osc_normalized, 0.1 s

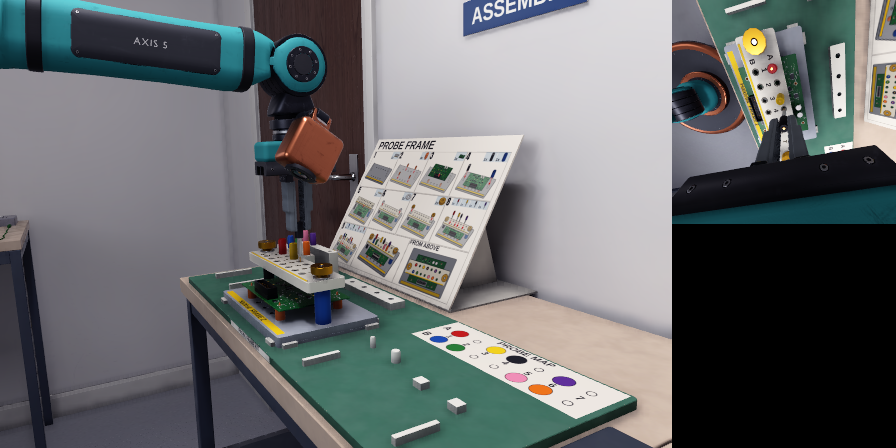R 531 -41 147, 0 0 -100, 100 -7 0, 11. Camera 178 -729 265, 51 84 -16, 85 -52 -3

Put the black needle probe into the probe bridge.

[0.001, -0.001, -0.044, 0.000, 0.000, 0.000, 0.99]
